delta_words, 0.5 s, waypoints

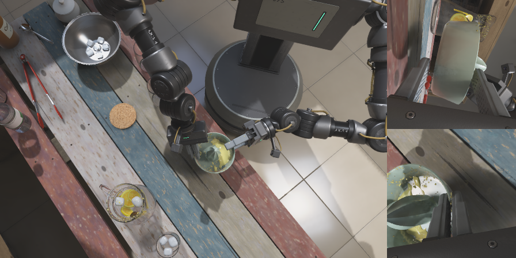R 6 986 179, 22 85 -48, -97 20 -10, 4. L 110 1002 204, -89 -1 -45, 1 -100 0, 57. Camera 1073, 0 97 26, 100 0 0

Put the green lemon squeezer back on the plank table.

R up 1 tipaway 0 close 4 L right 0 tipaway 0 open 13
